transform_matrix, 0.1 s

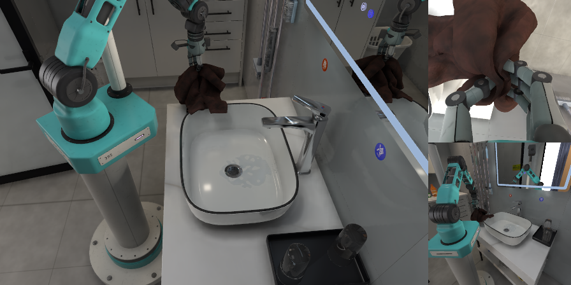R 25 474 192, 0 0 -100, -90 43 0, 10, tips 0 -10 119, 19 8 122, 0 15 123, -19 8 122. Camera 796 -212 859, -48 48 -73, 71 70 0
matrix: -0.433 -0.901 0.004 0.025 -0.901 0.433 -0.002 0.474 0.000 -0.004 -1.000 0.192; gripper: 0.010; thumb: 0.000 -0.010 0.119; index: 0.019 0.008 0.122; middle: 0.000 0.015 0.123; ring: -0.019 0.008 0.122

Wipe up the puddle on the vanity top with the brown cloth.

matrix: -0.425 -0.905 0.004 0.024 -0.905 0.425 -0.002 0.474 0.000 -0.004 -1.000 0.138; gripper: 0.000; thumb: 0.000 0.010 0.108; index: 0.019 -0.003 0.116; middle: 0.000 -0.003 0.116; ring: -0.019 -0.002 0.117
